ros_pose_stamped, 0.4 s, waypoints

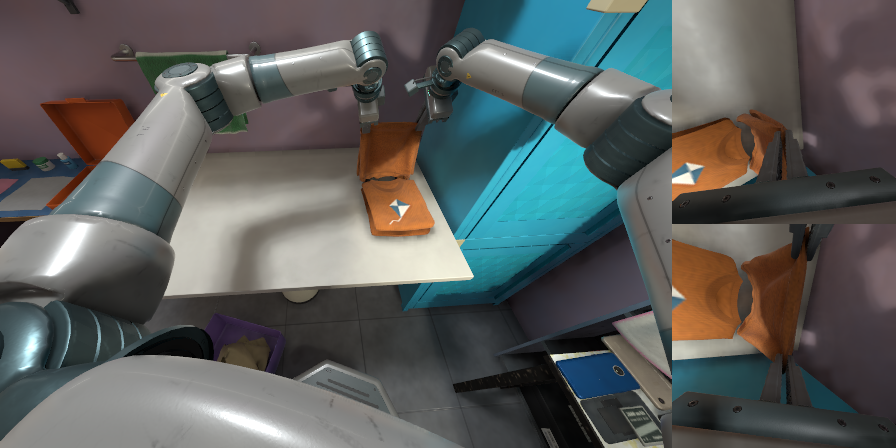R 882 -14 216, 54 12 -83, 77 33 55, 8. L 814 146 216, 56 5 -83, 77 34 54, 7. Base. Head 18 50. Camera 131 24 566, 61 20 -77, 31 -95 0
right_pose: {position: {x: 0.8815, y: -0.0137, z: 0.2158}, orientation: {x: 0.537, y: 0.793, z: 0.211, w: 0.196}}
right_gripper: {position: 0.0078}
left_pose: {position: {x: 0.8136, y: 0.1461, z: 0.2157}, orientation: {x: 0.541, y: 0.787, z: 0.190, w: 0.227}}
left_gripper: {position: 0.0073}
base: {forward: 0.0000, left: 0.0000, turn_left: 0.000}
head: {pan: 0.312, tilt: 0.874}

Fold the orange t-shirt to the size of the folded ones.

right_pose: {position: {x: 0.8815, y: -0.0135, z: 0.2103}, orientation: {x: 0.537, y: 0.793, z: 0.211, w: 0.197}}
right_gripper: {position: 0.0063}
left_pose: {position: {x: 0.8129, y: 0.1459, z: 0.2105}, orientation: {x: 0.540, y: 0.788, z: 0.190, w: 0.227}}
left_gripper: {position: 0.0055}
